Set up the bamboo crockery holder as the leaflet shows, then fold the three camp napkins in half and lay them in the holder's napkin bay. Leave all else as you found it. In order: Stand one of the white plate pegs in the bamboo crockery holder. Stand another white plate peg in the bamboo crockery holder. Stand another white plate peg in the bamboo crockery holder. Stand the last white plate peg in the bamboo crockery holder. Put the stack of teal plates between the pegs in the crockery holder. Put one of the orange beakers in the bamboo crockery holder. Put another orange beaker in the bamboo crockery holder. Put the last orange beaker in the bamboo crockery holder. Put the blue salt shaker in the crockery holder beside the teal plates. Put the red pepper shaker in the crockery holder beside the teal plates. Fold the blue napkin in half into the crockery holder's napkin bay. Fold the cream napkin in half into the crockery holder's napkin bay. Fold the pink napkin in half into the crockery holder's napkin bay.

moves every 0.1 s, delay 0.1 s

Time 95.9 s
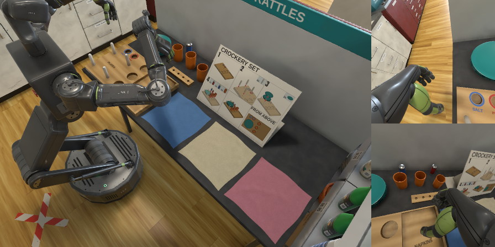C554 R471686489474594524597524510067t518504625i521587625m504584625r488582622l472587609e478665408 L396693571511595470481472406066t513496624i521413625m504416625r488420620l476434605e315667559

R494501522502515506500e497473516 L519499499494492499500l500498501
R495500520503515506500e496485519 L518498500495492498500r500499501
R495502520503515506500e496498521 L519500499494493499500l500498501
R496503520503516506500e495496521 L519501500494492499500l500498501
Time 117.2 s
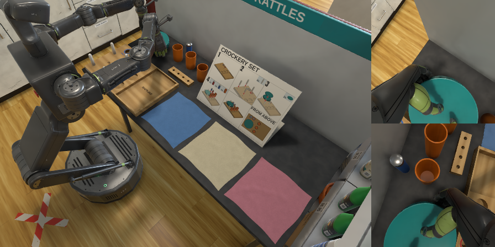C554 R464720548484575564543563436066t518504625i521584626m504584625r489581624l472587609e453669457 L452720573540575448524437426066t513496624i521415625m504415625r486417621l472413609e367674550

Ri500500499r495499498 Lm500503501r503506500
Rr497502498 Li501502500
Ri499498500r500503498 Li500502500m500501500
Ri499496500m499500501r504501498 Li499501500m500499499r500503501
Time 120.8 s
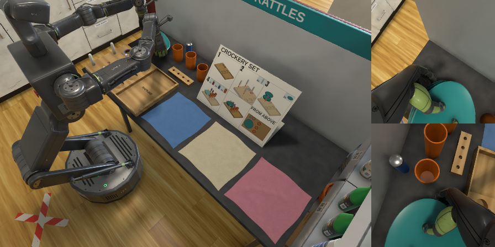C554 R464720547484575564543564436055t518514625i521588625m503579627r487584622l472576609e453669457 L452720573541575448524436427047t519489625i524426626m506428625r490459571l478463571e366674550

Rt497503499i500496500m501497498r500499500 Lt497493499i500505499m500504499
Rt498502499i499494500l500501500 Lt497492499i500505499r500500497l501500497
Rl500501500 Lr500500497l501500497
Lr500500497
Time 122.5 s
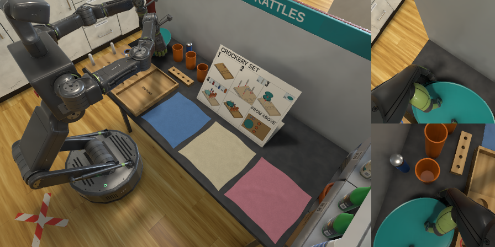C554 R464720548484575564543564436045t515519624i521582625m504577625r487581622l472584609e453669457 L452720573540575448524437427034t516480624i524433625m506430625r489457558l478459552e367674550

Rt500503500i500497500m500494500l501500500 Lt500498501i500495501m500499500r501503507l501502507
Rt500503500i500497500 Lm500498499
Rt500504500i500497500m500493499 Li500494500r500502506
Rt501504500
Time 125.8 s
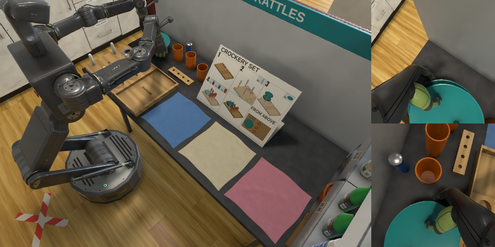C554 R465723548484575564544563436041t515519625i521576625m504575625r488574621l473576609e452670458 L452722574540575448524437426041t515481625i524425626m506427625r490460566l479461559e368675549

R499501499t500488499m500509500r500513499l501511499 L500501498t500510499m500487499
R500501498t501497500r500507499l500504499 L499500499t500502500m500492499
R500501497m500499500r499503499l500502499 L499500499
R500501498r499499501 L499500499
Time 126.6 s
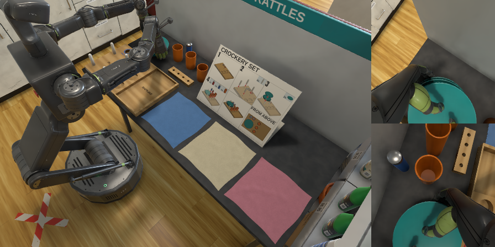C554 R464724548484575564543563436067t515506625i521587625m504588625r487589622l473587610e452671458 L452724574540575448524437426069t515494624i524412626m506410625r490460567l479461559e368676549

hold
L500499498m500502500
Li500499500m500502500
hold
hold
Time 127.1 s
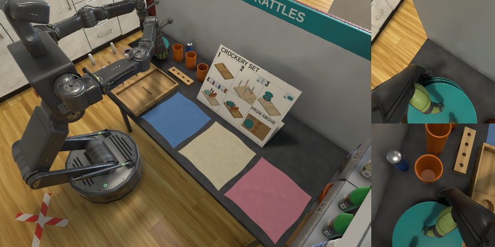C554 R464724548484575564543563436067t515506625i521587625m504588625r487588622l473588610e452671458 L452725574540575448524437426067t515494624i524412626m506412625r490460567l479461559e368676549

R500499496500499500500 L497498500
R500498493500497500500 L494497501m500502500
R501498490499496501500 L492497502
R501498489499496501500 L491497503i500501500
R500497489500496501500 L490498504
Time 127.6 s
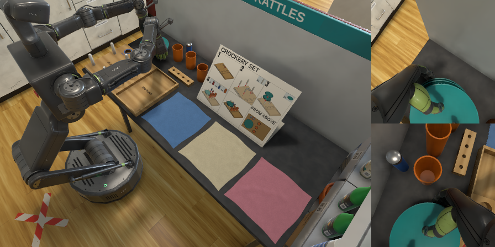C554 R465724546481576562546563437067t515506625i521587625m504588625r487588622l473588610e455671455 L450724575540575448524437426067t515494624i524412626m506413625r490460567l479461559e365677550

R500497489500496501500 L490497504m500499500
R500497490499496502500 L491496504
R500497490499496502500 L492495504
R499495492499499501500 L494493503500501500500
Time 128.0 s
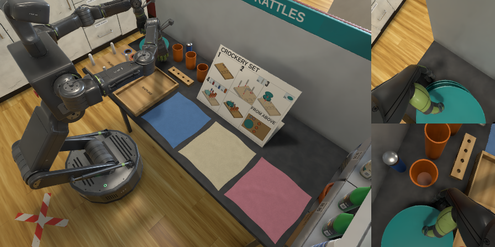C554 R465724542476576560548563439067t515506625i521587625m504588625r487588622l473588610e458671451 L446723577540575448524437426067t515494624i524413626m506413625r490460567l479461559e362677552

R498494492500504501500 L495491503499501501500
R496493494500506501500 L497489502499500502500
R496493495499507502500 L498489501499500502500
R496493496499507502500 L499488502499500502500
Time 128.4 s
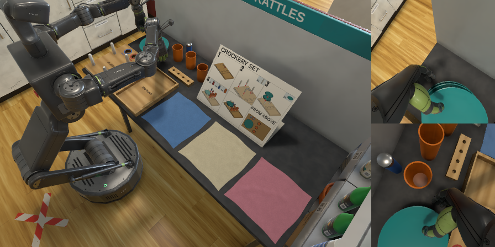C554 R464721539478576561544564437067t515506625i521587625m504588625r487588622l473588610e460670450 L445720579539576447525436427067t515494624i524413626m506413625r490460567l479461559e363674552

R496494496499506501500 L499489502499500502500
R496494496500506501500 L500488501499500502500
R496493496500507501500 L499489501499500503500
R496494497499507501500 L499489502
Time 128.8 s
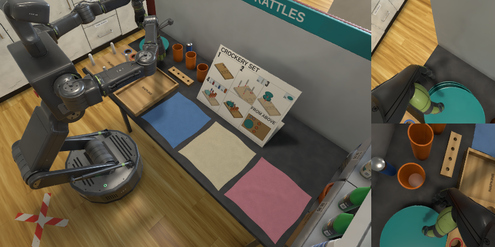C554 R462719538482576562536564432067t515506625i521587625m504588625r487588622l473588610e460669450 L444716581536576445527436428067t515494624i524413626m506413625r490460567l479461559e367670550

R495495498499507501500 L499490502500500502500
R493496499500509501500 L499493500
R491497499500510501500
R490498500500511501500
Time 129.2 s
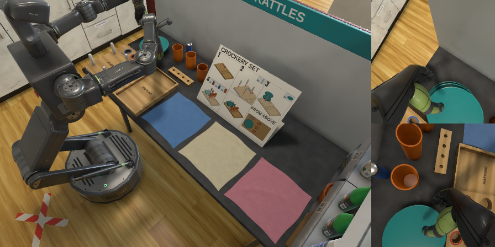C554 R460718538489577563526564428067t515506625i521587625m504588625r487588622l473588610e459668451 L444713582534576445528436429067t515494624i524413626m506413625r490460567l479461559e369668549

R490499501500511501500
R490499502500511501500
R491499502500511501500
R494499503500507500500
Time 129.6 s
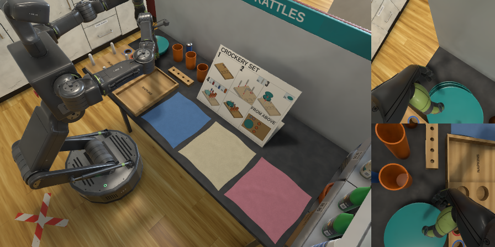C554 R456718539498577564513564424067t515506625i521587625m504588625r487588622l473588610e457668454 L444713582534576445528436429067t515494624i524413626m506413625r490460567l479461559e369668549

R498499504
R500499504
R500499503
hold
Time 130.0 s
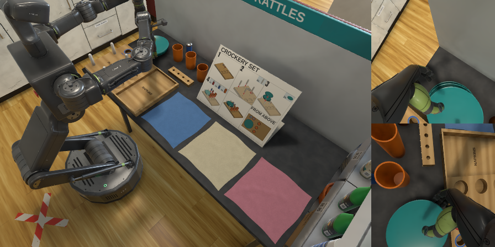C554 R455718541501577564510564423067t515506625i521587625m504588625r487588622l473588610e455668456 L444713582534576445528436429067t515494624i524413626m506413625r490460567l479461559e369668549

hold
hold
R499498499
R499498500
R499498501e497496502
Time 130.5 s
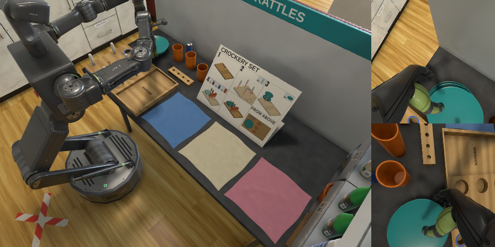C554 R455718542501577564510564424067t515506625i521587625m504588625r487588622l473588610e454668456 L444713582534576445528436429067t515494624i524413626m506413625r490460567l479461559e369668549

R500499501e497493503
hold
hold
R500498499
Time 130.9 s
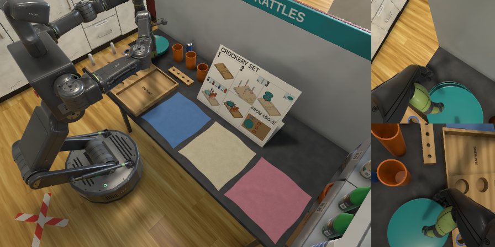C554 R456718542501577564510564423067t515506625i521588625m504588625r487588622l473588610e454666457 L444713582534576445528436429067t515494624i524413626m506413625r490460567l479461559e369668549

Rm500499500
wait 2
R499499499
R499499500
R500499500
hold
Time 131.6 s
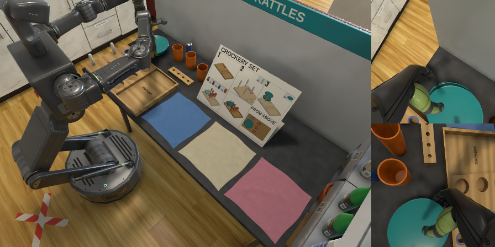C554 R455718543501577564510564424067t515506625i521588625m504588625r487588622l473588610e453666457 L444713582534576445528436429067t515494624i524413626m506413625r490460567l479461559e369668549

R502498496501498500500
R504498494501496500500
R506498492501494501500
R506498491500493501500
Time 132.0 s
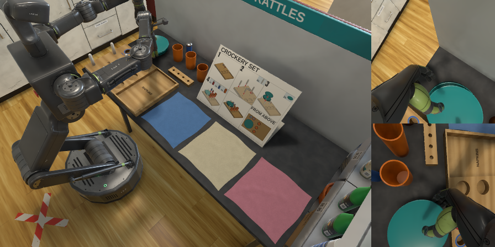C554 R457717541497576565514564425066t515506625i521588625m504587625r487588622l473588610e455666455 L444713582534576445528436429067t515494624i524413626m506413625r490460567l479461559e369668549

R507497492500492500500
R507496495500490500500
R507494498501490500500
R506493502501490500500
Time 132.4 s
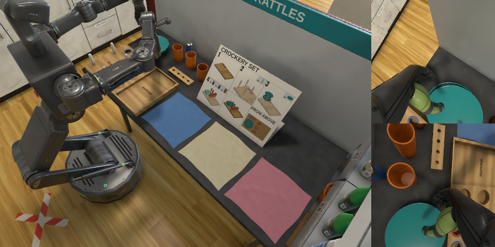C554 R460716540488576564524565428066t515506625i521588625m504587625r487588622l473588610e458666452 L444713582534576445528436429067t515494624i524413626m506413625r490460567l479461559e369668549

R504493504500492500500
R501495505500495500500
R499497506500497500500
R499499505
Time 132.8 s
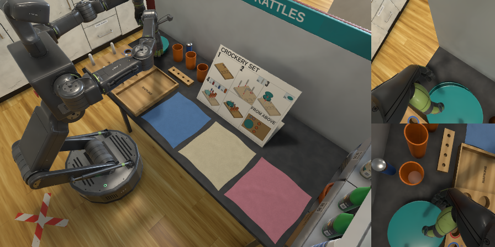C554 R460714542483576563530565430066t515506625i521588625m504587625r487588622l473588610e456665454 L444713582534576445528436429067t515494624i524413626m506413625r490460567l479461559e369668549

R498499504
R499499502
hold
hold
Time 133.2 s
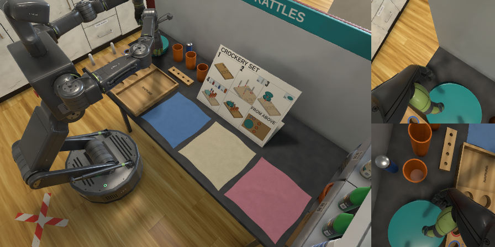C554 R460714544483576562530564430066t515506625i521588625m504587625r487588622l473588610e454665456 L444713582534576445528436429067t515494624i524413626m506413625r490460567l479461559e369668549

hold
Li500499500
Lt500504500i499494500m500497500r500501504l500500501
Lt500511500i498489500m499490500r499498525l501502514
Lt500516499i498484499m498485500r497473550l499490538
Lt500514498i498490499m498485500r497439549l494458547
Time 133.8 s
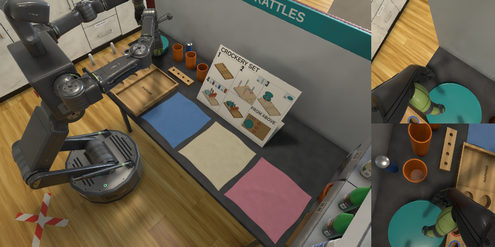C554 R460714544483576562530564430066t515506625i521588625m504587625r487588622l473588610e454665456 L444713582534576445528436429087t515504625i522401626m505404626r489458594l480463576e369668549

Li499494499m499490500r499440529l492438529
Lt500503499i499498499r500465507l494449506
Lr500485498l499474495
Lr500492498l500491496
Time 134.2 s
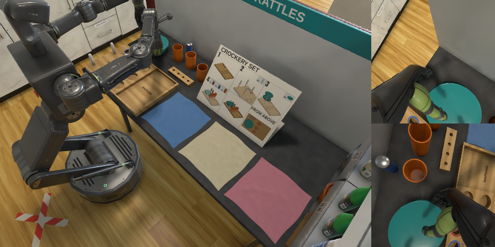C554 R460714544483576562530564430066t515506625i521588625m504587625r487588622l473588610e454665456 L444713582534576445528436429096t515512623i521395624m504394626r488400623l472402605e369668549

Li500499500
Ll500497498
Ll500498499
Ll500499500
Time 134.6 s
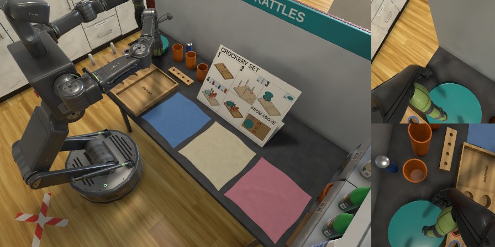C554 R460714544483576562530564430066t515506625i521588625m504587625r487588622l473588610e454665456 L444713582534576445528436429096t515512623i521394624m504394626r488393622l472397603e369668549

L500499498t500483501i500512501m500512499r500512500l500507504
R501499498501500498500 L501500497501499499500
R504499497501500497500 L502501496501498498500t500485501i500513501m500511500r500512500l500508504
R506499497501499496500 L503501495502496497500i500504500m500506500l500508503
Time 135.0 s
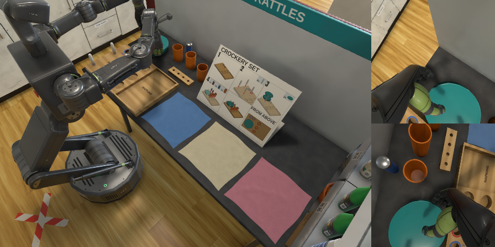C554 R461714544484576563532564430066t515506625i521588625m504587625r487588622l473588610e455664456 L445713581536576446529436429075t515496624i521407625m504405625r488405622l472404607e368669549

R507499497502499496500 L505501495502496497500i500505500m500505500r500505500l500504502
R508499496502499495500 L505502495502496497500m500505500r500505500l501503501
R507501496501500496500 L505504495502497497500t500498500i500499500m499500500
R504503498501500497500 L503505495501497498500t500494500i500501500m500501500
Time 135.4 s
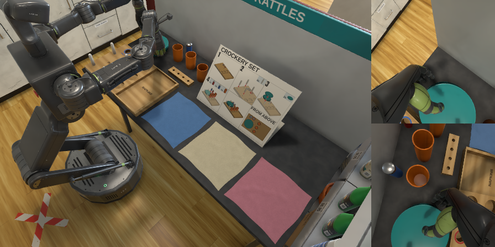C554 R464715543488576564537564432066t515506625i521588625m504587625r487588622l473588610e457664454 L447715580543576451530437428068t515494625i521411625m504411625r488411622l473409609e365672551

R502505499 L501506496t500499500l500501500
R501507499 L501507497500499499500t500495500i500505500m500503500
R500507499 L500507498t500504500i500501500m500502500
R499507499 L500507498l500501500
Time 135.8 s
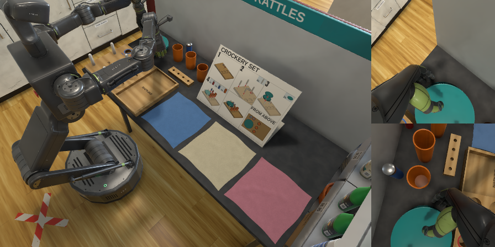C554 R465718543489575565538563432066t515506625i521588625m504587625r487588622l473588610e457666454 L448718579545575452530437429062t515490625i521413626m504412625r488412622l473410609e364674551

R499507499 L500507497t500504500l500501501
R499507499 L500507497l500502501
R500506499 L500506497l500500501
R499505500 L500505498l500499500
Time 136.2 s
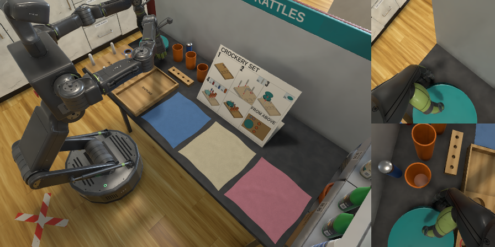C554 R465721544489575565537564432066t515506625i521588625m504587625r487588622l473588610e456668454 L448722579545575452530436429067t515494625i521412625m504412625r488412622l473411609e364676551

R499503499 L499503498
R499501499
hold
hold
hold
